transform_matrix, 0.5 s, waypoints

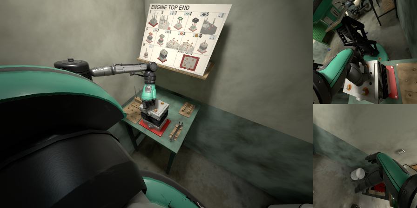R 380 -441 492, 0 0 -100, 100 0 0, 96, tips 15 -12 123, 21 106 124, 4 106 125, -13 107 122, -28 104 102. L 340 390 185, 1 0 -100, 80 59 0, 2, tips 21 -34 107, 18 -57 109, 7 -45 63, -10 -43 56, -22 -41 51. Base. Head 43 45. Camera 66 54 639, 51 48 -71, 68 -73 -1
right matrix: 0.000 1.000 -0.002 0.380 1.000 0.000 0.001 -0.441 0.001 -0.002 -1.000 0.492; gripper: 0.096; thumb: 0.015 -0.012 0.123; index: 0.021 0.106 0.124; middle: 0.004 0.106 0.125; ring: -0.013 0.107 0.122; little: -0.028 0.104 0.102
left matrix: -0.593 0.805 0.007 0.340 0.805 0.593 -0.004 0.390 -0.008 0.003 -1.000 0.185; gripper: 0.002; thumb: 0.021 -0.034 0.107; index: 0.018 -0.057 0.109; middle: 0.007 -0.045 0.063; ring: -0.010 -0.043 0.056; little: -0.022 -0.041 0.051
base: 0.000 0.000 0.000
head: 0.751 0.784

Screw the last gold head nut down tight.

right matrix: 0.000 1.000 0.000 0.378 1.000 0.000 0.001 -0.440 0.001 0.000 -1.000 0.493
left matrix: -0.580 0.814 -0.001 0.333 0.814 0.580 -0.009 0.395 -0.007 -0.006 -1.000 0.183; gripper: 0.000; thumb: 0.019 -0.060 0.088; index: 0.025 -0.031 0.085; middle: 0.007 -0.045 0.062; little: -0.021 -0.041 0.051
